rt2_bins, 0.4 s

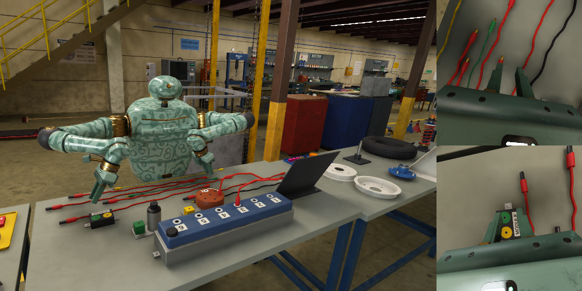R 464 -392 106, 7 -49 -87, -99 -11 -1, 28. L 392 139 101, -10 42 -90, 97 25 0, 25. Base. Camera 1445 -431 627, -82 48 -31, 49 87 6

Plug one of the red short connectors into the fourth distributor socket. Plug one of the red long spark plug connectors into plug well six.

0 106 85 115 88 124 149 189 111 127 117 174 141 105 197 128 128 128
